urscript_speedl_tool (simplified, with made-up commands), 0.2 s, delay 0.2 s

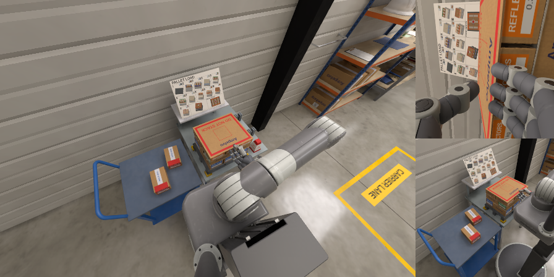R 189 823 479, -46 14 88, 6 99 -13, 14, tips 0 -20 175, 30 17 178, 0 17 178, -30 17 178. Base. Camera 1131, 0 82 57, 100 0 0

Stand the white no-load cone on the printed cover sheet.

speedl(in_tool([0.000, 0.003, -0.016, 0.00, 0.00, 0.00]), a=5)
rq_move(231)
set_thumb([0.000, 0.000, 0.000])
set_index([0.000, 0.000, 0.000])
set_middle([0.000, 0.000, 0.000])
set_ring([0.000, 0.000, 0.000])
set_base([0.000, 0.000, 0.00])
